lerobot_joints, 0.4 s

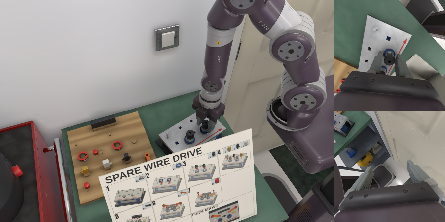R joints 52 11 27 135 60 46 18, 271 -234 188, 32 59 -74, 82 -56 -9, 94. L joints 53 28 10 142 0 0 63, 200 374 104, -1 -1 -100, -90 -44 1, 36. Torso joints 814. Base. Camera -293 706 884, 59 -23 -77, -36 -93 0
{"right_j1.pos": 52.0, "right_j2.pos": 10.8, "right_j3.pos": 26.8, "right_j4.pos": 134.6, "right_j5.pos": 59.5, "right_j6.pos": 45.6, "right_j7.pos": 17.6, "right_grip.pos": 100, "left_j1.pos": 53.0, "left_j2.pos": 28.3, "left_j3.pos": 10.4, "left_j4.pos": 141.9, "left_j5.pos": 0.5, "left_j6.pos": -0.1, "left_j7.pos": 63.0, "left_grip.pos": 39, "t1.pos": 814.1, "forward.pos": 0.0, "left.pos": 0.0, "turn_left.pos": 0.0}

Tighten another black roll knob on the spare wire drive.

{"right_j1.pos": 51.9, "right_j2.pos": 10.8, "right_j3.pos": 26.8, "right_j4.pos": 134.7, "right_j5.pos": 59.5, "right_j6.pos": 45.6, "right_j7.pos": 17.6, "right_grip.pos": 100, "left_j1.pos": 53.1, "left_j2.pos": 27.2, "left_j3.pos": 12.3, "left_j4.pos": 140.9, "left_j5.pos": 8.7, "left_j6.pos": 0.3, "left_j7.pos": 71.0, "left_grip.pos": 0, "t1.pos": 814.1, "forward.pos": -0.1, "left.pos": 0.0, "turn_left.pos": 0.0}
